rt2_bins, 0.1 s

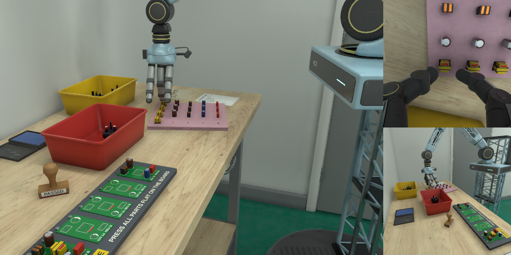R 639 -236 61, 0 3 -100, 2 100 3, 27, tips 0 -27 176, 30 124 157, 0 24 178, -30 122 159. Camera 507 962 431, 2 -92 -39, -100 -2 0

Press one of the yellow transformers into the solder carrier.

0 128 127 124 128 128 128 210 128 128 128 128 128 128 128 128 128 128 128 128
